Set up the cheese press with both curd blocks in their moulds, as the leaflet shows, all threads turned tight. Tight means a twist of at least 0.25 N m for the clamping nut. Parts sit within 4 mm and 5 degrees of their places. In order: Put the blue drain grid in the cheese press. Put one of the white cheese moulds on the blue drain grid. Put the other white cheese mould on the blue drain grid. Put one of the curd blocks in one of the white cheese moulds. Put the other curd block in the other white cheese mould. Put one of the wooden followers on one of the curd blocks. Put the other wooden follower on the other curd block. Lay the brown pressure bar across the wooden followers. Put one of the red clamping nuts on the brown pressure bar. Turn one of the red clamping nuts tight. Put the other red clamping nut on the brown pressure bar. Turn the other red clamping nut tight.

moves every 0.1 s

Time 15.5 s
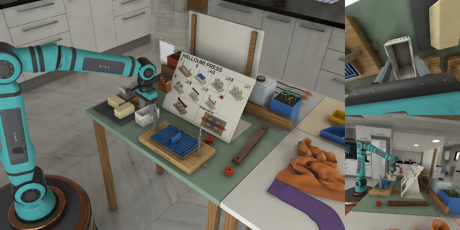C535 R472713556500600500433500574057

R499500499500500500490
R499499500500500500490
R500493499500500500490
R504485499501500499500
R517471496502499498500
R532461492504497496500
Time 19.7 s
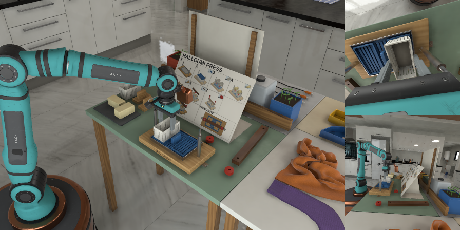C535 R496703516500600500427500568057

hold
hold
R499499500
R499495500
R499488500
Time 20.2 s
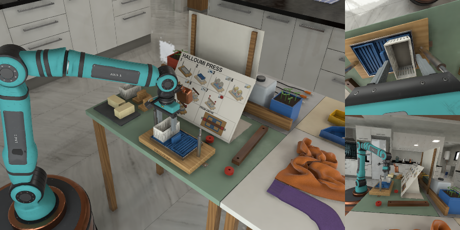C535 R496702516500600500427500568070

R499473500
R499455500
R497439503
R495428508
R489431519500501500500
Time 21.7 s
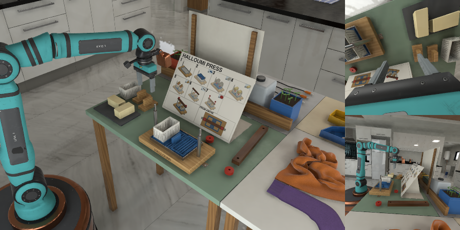C535 R471683566501600499431501572078

R460524576501502500500
R460524576501503501500
R460524576501503501500
R459524576
R459524576501502500500
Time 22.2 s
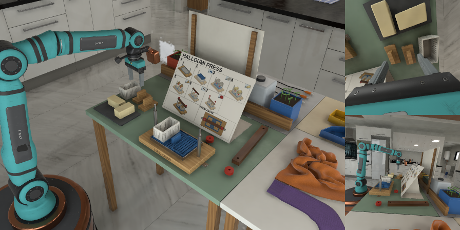C535 R457692592500600499433501574078

R462525571501502500500
R467524562501502500500
R475523546
R485521528
R492516514501501500500
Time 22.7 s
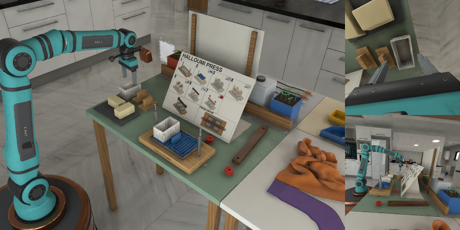C535 R445702615501600499435501576078

R497511505
hold
hold
hold
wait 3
R500499497
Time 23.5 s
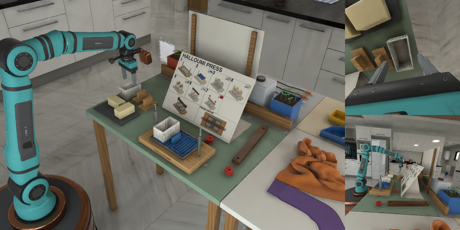C535 R445704616500600500435500576078

hold
hold
R500498498
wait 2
R500507498
R499516498
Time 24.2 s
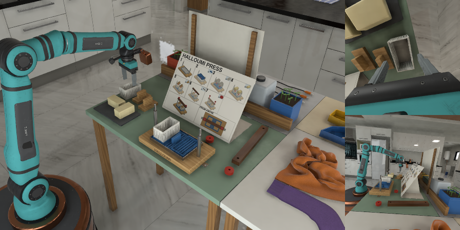C535 R445705615501600500435500576078

R499524498
R499524499
R500518499
R500511499500500500460
R500505499500500500460
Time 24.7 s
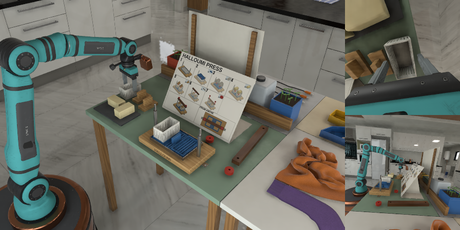C535 R445713615500600500435500576078

R500501499500500500460
hold
hold
R499498499500500500460
R499498499500500500490
R499498499500500500490
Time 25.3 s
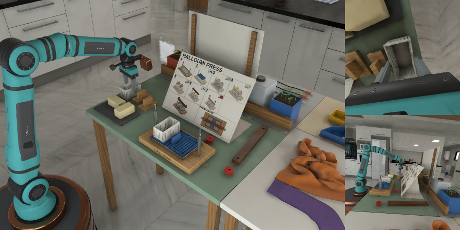C535 R445713615500600500435500576057

R500497499500500500490
R500490498
R500480497
R503461493
R506444488
R514432476501499500500
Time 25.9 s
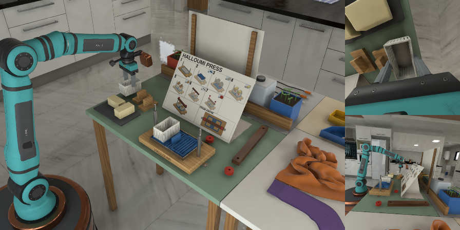C535 R446705614500600500435500576057

R521428463
R529433449500499500500
R535441439500498500500
R540452432
R543462427499498500500
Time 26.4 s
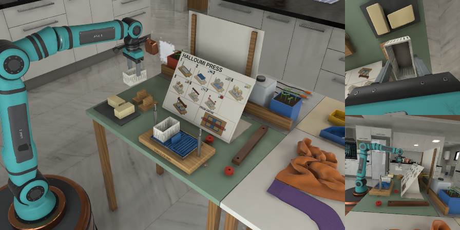C535 R457681597500600501434499575057

R545469423499498500500
R546474421
R547478420499498500500
R547479420499498499500
R547480421499498499500
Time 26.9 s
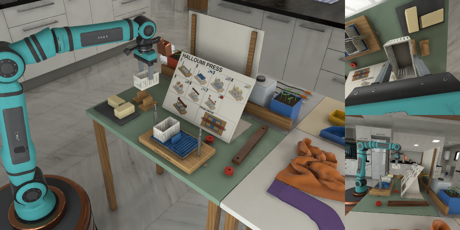C535 R474670568500600501432499573057

R547480420499498499500
R547480421499498500500
R547480420499498500500
R548481420499498500500
R547483420499498500500
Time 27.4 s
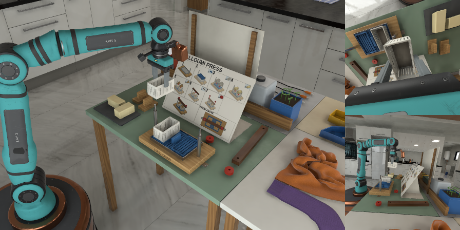C535 R492663538500600501430499571057

R548490420499498499500
R547501421499498500500
R545519425499498499500
R541537431500498500500
R533557444
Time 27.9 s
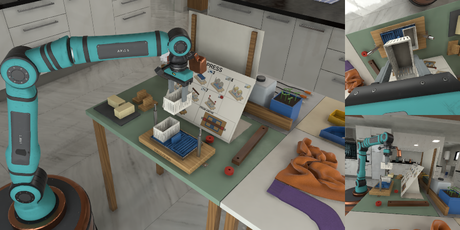C535 R509665509500600501428500569057

R525571457499498500500
R516579471
R510578482499499499500
R505564491
R501546497
